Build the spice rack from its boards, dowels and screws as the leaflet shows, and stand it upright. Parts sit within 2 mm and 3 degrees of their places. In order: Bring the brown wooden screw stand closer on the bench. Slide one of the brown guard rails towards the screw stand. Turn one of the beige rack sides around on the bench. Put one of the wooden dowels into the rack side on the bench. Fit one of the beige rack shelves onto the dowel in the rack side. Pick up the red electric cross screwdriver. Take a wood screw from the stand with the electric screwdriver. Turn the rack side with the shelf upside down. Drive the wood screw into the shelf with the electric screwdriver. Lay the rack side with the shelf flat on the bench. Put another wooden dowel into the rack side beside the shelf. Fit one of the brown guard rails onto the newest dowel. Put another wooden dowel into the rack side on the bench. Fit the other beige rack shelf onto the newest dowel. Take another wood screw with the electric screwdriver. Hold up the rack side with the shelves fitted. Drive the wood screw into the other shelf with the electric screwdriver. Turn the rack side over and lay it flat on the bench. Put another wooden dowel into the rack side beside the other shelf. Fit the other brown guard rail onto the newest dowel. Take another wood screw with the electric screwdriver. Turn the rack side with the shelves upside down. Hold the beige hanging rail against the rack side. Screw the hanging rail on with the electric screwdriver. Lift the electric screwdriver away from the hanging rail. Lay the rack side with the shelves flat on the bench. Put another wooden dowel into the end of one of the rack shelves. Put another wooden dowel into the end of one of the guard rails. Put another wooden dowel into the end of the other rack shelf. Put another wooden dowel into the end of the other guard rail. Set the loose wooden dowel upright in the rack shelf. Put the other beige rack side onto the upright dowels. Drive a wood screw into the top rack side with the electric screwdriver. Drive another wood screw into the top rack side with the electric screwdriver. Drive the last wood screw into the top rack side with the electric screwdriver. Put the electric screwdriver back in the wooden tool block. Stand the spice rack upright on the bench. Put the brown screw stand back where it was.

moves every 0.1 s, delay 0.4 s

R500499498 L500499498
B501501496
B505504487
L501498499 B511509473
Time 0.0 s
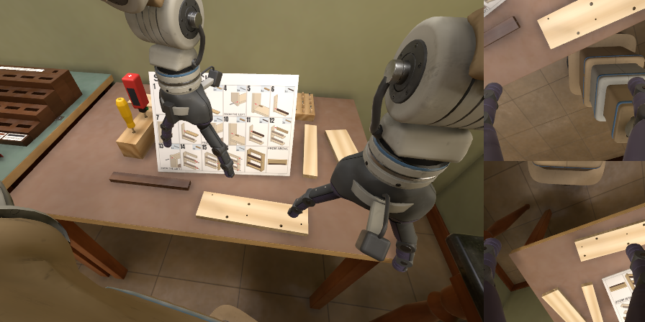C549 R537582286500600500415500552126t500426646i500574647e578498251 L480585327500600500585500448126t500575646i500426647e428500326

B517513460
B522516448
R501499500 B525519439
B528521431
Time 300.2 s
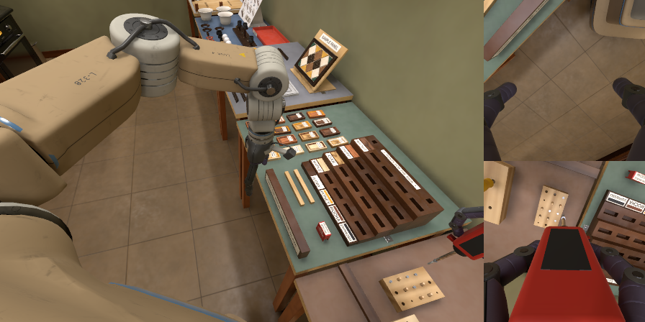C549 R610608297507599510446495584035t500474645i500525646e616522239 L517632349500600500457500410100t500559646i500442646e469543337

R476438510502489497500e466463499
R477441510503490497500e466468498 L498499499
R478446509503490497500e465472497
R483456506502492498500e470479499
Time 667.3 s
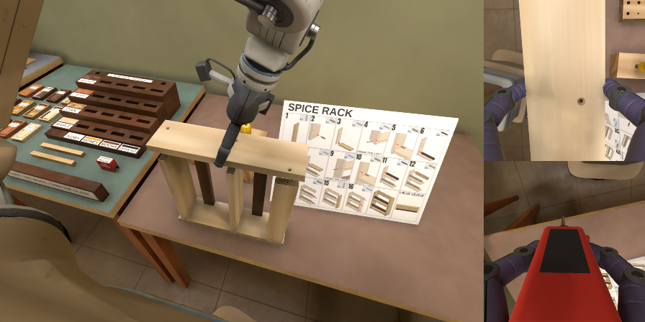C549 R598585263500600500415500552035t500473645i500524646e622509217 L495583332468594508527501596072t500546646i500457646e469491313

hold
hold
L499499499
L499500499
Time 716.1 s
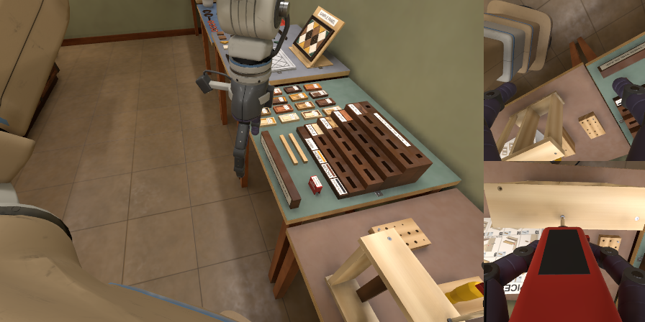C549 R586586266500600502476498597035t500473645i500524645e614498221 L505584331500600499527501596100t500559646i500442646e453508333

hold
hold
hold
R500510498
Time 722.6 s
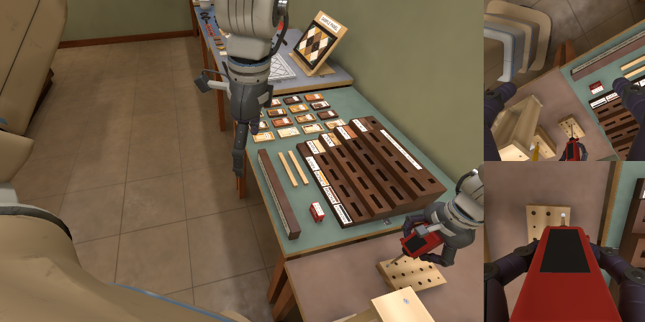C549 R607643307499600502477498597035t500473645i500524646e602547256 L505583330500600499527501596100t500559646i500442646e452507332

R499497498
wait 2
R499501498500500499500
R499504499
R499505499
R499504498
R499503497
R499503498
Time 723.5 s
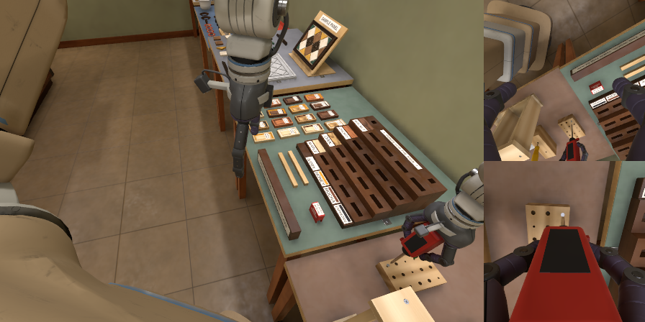C549 R607644307500600502477498597035t500473645i500524646e601547257 L505583330500600499527501596100t500559646i500442646e452507332

R499502498
R499502498
R500502498500500500500
hold
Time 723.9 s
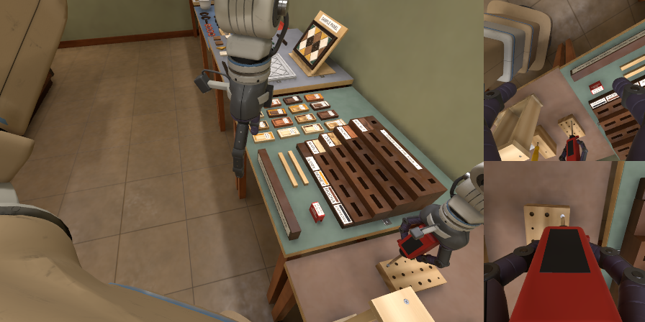C549 R606646307500600502477498597035t500473645i500524646e601549257 L505583330500600499527501596100t500559646i500442646e452507332

hold
hold
hold
R499492497
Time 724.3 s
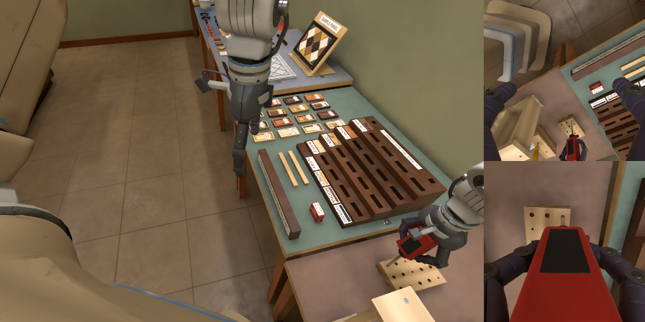C549 R607647307500600501477499597035t500473645i500524646e600550258 L505583330500600499527501596100t500559646i500442646e452507332

R499484497
R500474498
R499469498
R499472497
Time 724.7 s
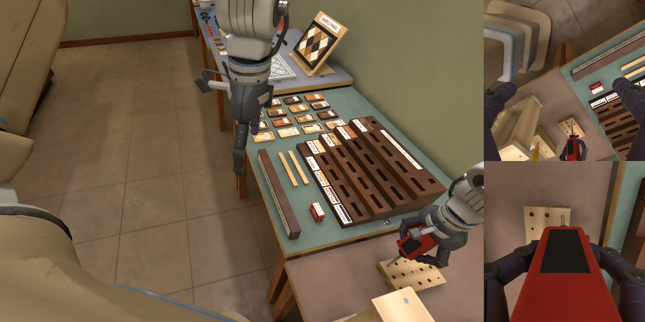C549 R607647307500600501477499597035t500473645i500524646e601549257 L505583330500600499527501596100t500559646i500442646e452507332

R499479498
R499488498
hold
hold
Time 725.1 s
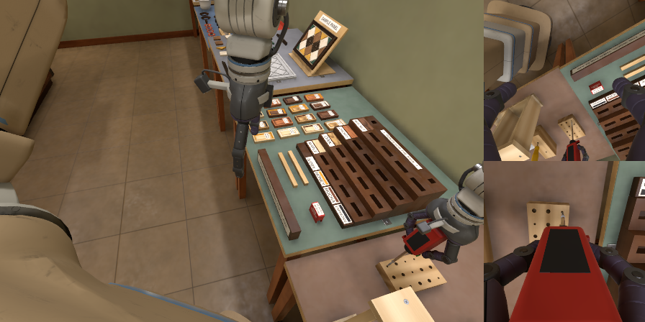C549 R606637307500600502477498597035t500473645i500524646e603542255 L505583330500600499527501596100t500559646i500442646e452507332

hold
hold
hold
hold
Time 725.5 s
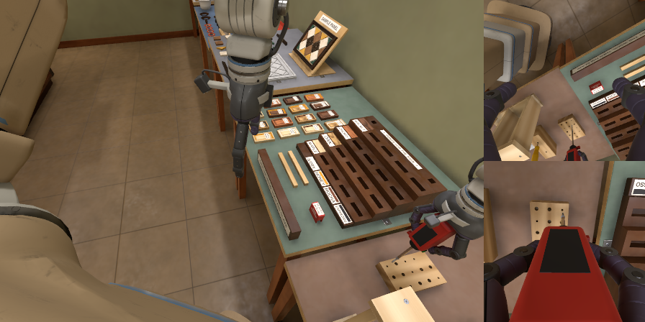C549 R606633307500600502477498597035t500473645i500524646e604540255 L505583330500600499527501596100t500559646i500442646e452507332

R500498497
hold
hold
hold
R497487495500498500500
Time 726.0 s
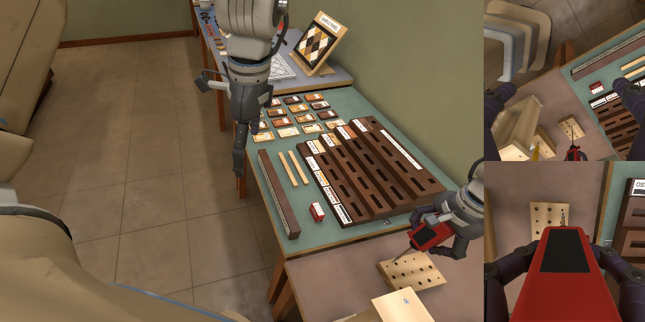C549 R606633307500600502477498597035t500473645i500524646e604540255 L505583330500600499527501596100t500559646i500442646e452507332

R495475491500495500500
R492462487500492500500e507471491
R491454483499490500500e507465488
R490447481499488500500e505463486
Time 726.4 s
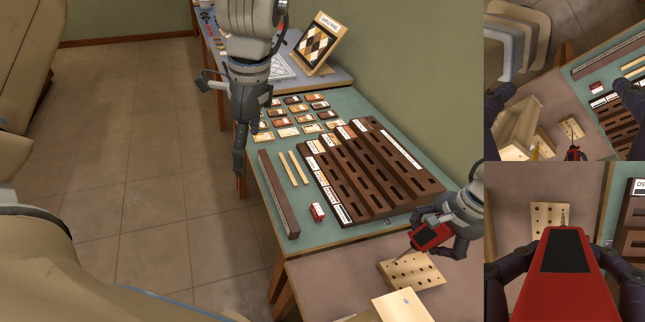C549 R606633306500600502477498597035t500473645i500524646e604539254 L505583330500600499527501596100t500559646i500442646e452507332

R489444481499487500500e503463484
R489442481499487500500e499461483
R489442481499487500500e493458483
R489444481499488500500e489458482
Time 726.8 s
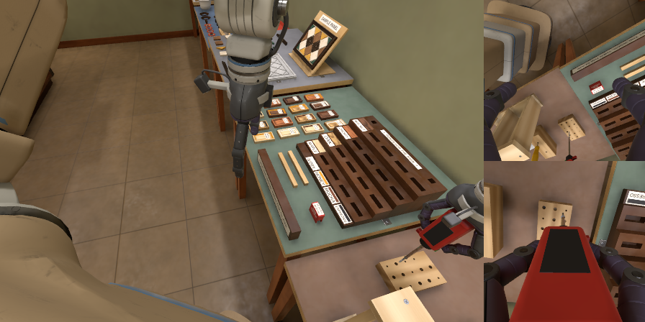C549 R603617301500600502465498594035t500473645i500524646e609525248 L505584330500600499527501596100t500559646i500442646e452508332

R488444481499488501500e485458481
R489446482499488501500e484464482
R490452484499489500500e482470485
R492462488499491500500e482475488
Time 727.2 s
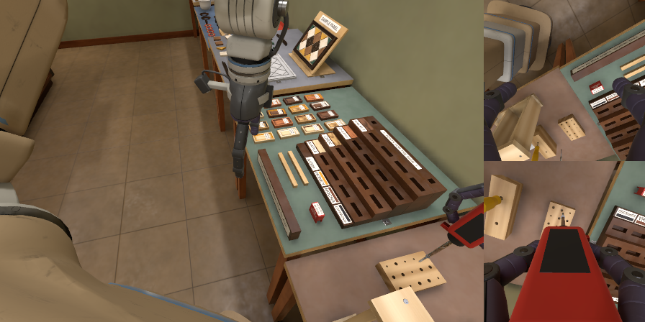C549 R599593294500600502447499585035t500473645i500524646e608507239 L505584330500600499527501596100t500559646i500442646e452507332

R495473491499494500500e485483493
R497485495e492492498
Re496498502
hold
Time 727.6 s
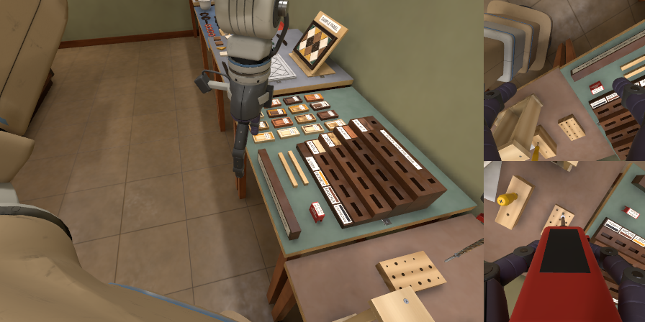C549 R595572287500600501434499575035t500473645i500524646e602493231 L505583330500600499527501596100t500559646i500442646e452507332

hold
hold
hold
B498500497
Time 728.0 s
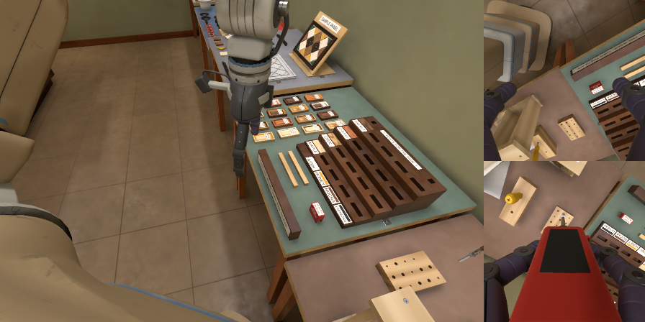C549 R594568286500600500431500573035t500473645i500524646e600491230 L505584330500600499527501596100t500559646i500442646e452508332

B493502487
B485504472
B478506457
B472507446
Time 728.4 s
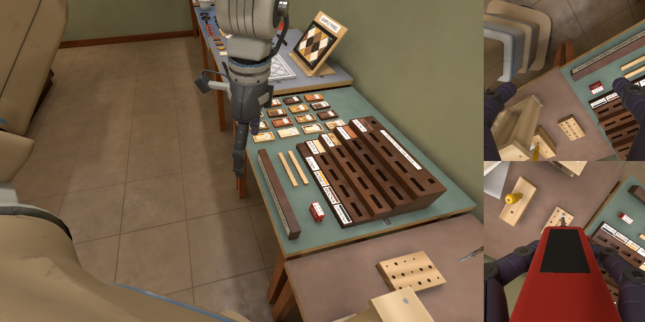C549 R594568286500600500431500573035t500473645i500524646e600491229 L505584330500600499527501596100t500559646i500442646e452507332

B466509436
B463510429
B462510427
B462510427
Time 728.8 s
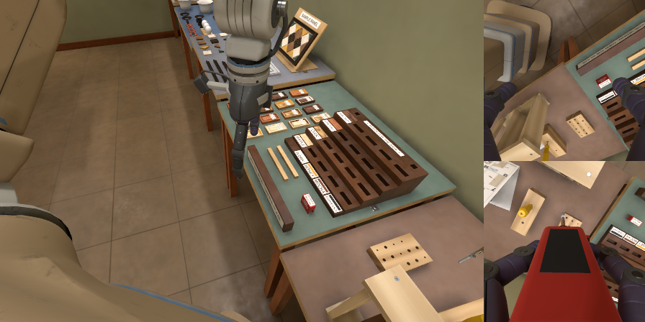C549 R594568285500600500431500573035t500473645i500524646e600491228 L505584329500600499527501596100t500559646i500442646e451507331

B463510431
B467509437
B472507446
B479505459
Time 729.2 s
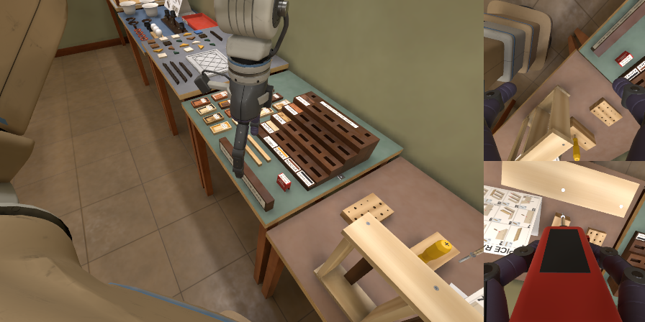C549 R594568286500600500431500573035t500473645i500524646e600491230 L505584330500600499527501596100t500559646i500442646e452508332

B485504473
B493502488
hold
hold
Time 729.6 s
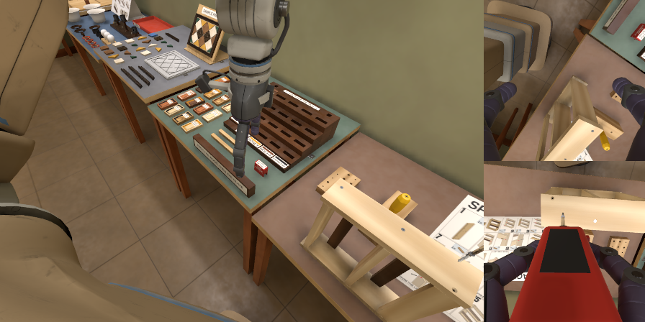C549 R594568286500600501431500573035t500473645i500524646e600491231 L505584331500600499527501596100t500559646i500442646e453508333

R499498498
hold
hold
hold
